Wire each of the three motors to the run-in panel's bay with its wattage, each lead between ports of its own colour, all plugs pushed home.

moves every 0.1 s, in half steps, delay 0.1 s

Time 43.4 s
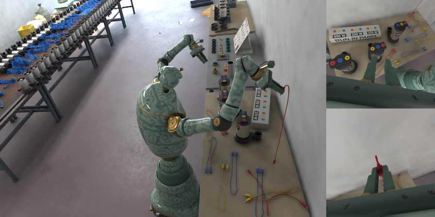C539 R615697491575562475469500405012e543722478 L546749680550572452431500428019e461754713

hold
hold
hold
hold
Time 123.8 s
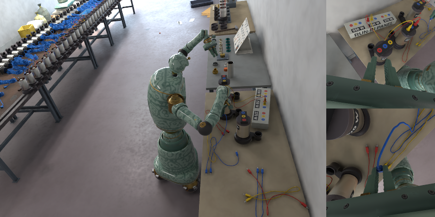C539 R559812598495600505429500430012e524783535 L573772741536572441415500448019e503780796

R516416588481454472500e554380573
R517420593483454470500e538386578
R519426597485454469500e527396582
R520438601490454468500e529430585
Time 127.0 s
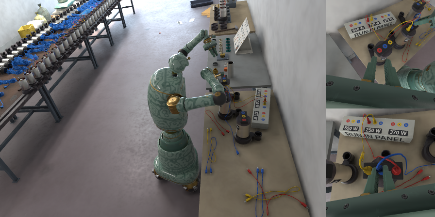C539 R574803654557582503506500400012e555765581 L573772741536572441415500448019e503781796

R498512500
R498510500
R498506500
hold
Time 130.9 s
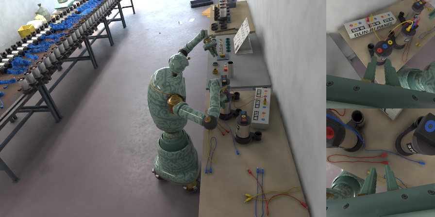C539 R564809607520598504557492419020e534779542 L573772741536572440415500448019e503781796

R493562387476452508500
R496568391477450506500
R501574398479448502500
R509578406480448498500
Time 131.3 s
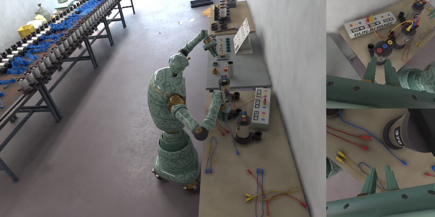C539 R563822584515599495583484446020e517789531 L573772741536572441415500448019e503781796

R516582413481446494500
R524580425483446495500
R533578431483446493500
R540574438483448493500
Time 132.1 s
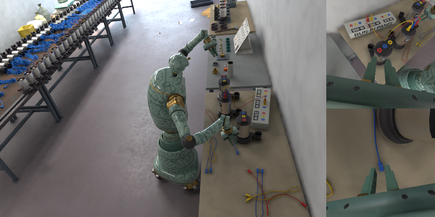C539 R575852557529595489595473516020e497799525 L573772741536572441415500448019e503781796

R508510491498492498500
R501502496
hold
hold
R498502498491500496505
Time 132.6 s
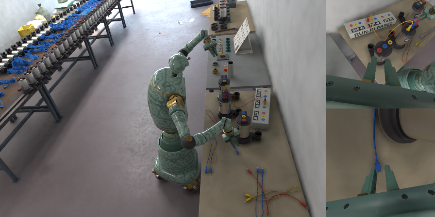C539 R577854556531594489593472522020e497801525 L573772741536572441415500448019e503781796

R499508494478500496500
R500512490471500494500
R500512490469500494500
R498514489467500494500
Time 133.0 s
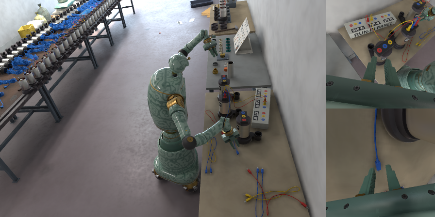C539 R577856554534591477593472526025e498803526 L573772741536572441415500448019e503781796

R500514490467500494500
R502518488472500495500
R504522489478500496500
R504524489
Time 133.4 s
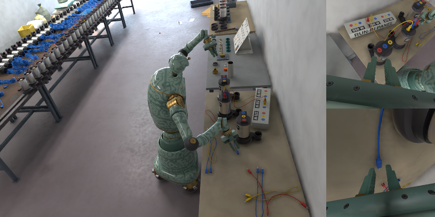C539 R577860552538581455591475532025e501811530 L573772741536572441415500448019e503781796

R505524493496500499500
R503514494
hold
hold
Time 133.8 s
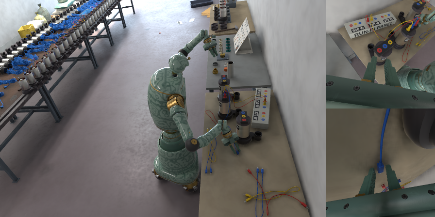C539 R578864550538579452591476533025e501812531 L573772741536572441415500448019e503781796

R498500500500500500475
hold
hold
R500500500
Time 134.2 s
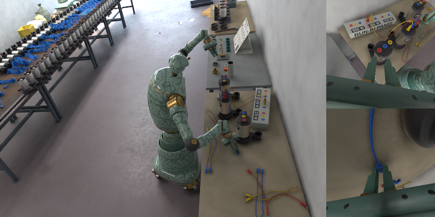C539 R578864550538579452591476533012e501812531 L573772741536572441415500448019e503781796

hold
hold
hold
R500480500
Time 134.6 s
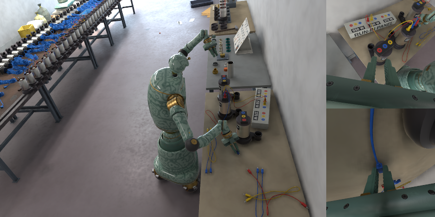C539 R578864550538579452591476533012e501812531 L573772741536572441415500448019e503781796

R498456502502502500500
R489430502508506501500
R480412500516512503500
R467400502525520507500
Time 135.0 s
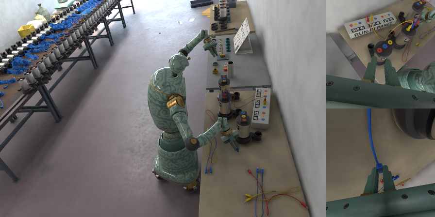C539 R577853551536581455592475529012e501806528 L573772741536572441415500448019e503781796

R460394507535526509500
R463388511539528507500
R472384517539530507500
R487382524540532505500
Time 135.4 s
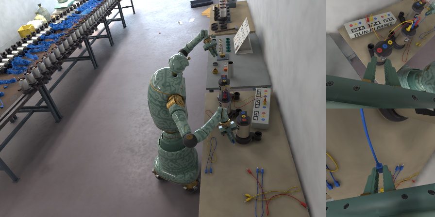C539 R570833552527591468596475509012e499795525 L573772741536572441415500448019e503781796

R501386529540530503500
R509396530535526500500
R511410527529524499500e531464508
R510432520523518498500e519464506
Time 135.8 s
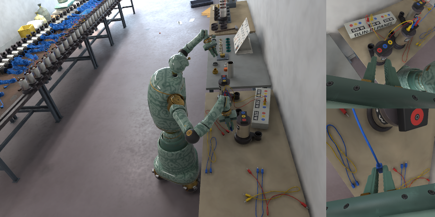C539 R569810557520597489596479482012e505787525 L573772741536572441415500448019e503781796

R507452516517512497500e506472501
R502476509e502484500
R502492502502502500500
hold
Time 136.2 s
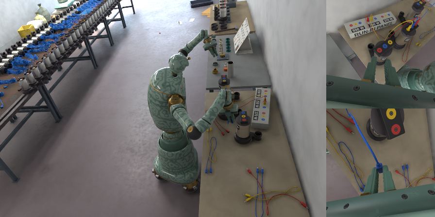C539 R571799561520598499593480470012e507781526 L573772741536572441415500448019e503781796

hold
hold
hold
R498500500
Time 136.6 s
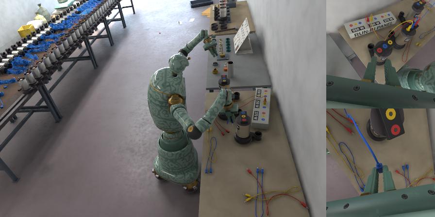C539 R571799561520598499593481470012e508781526 L573772741536572441415500448019e503781796

hold
hold
hold
B496505508
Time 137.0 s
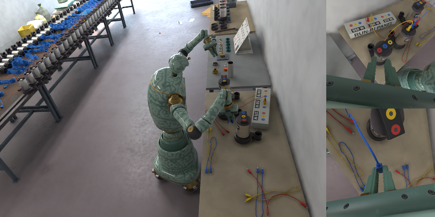C539 R571799561520598499593481470012e508781526 L573772741536572441415500448019e503781796

B489513521
B481522534
R492494509 B475528544
B472531551
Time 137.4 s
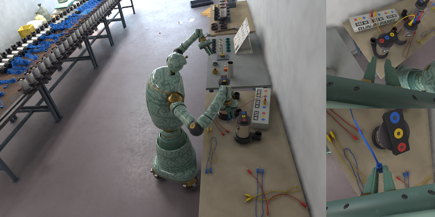C539 R572799576520598501595481477012e511781534 L561772755540572443419500442019e492781803

B471532553
B473530549
B477526541
B483519530
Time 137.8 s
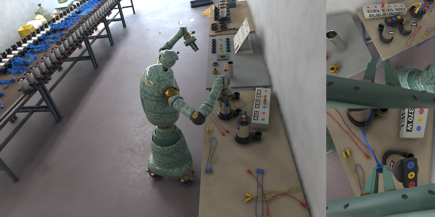C539 R571799611519598504598481493012e518781562 L530772786549572451429500429019e450781823

B491510516
hold
hold
hold
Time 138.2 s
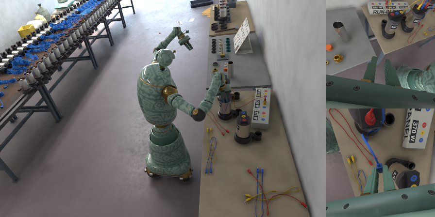C539 R570799616519598504598481496012e518781566 L525772790550572452431500427019e443781825

hold
hold
hold
R502496500
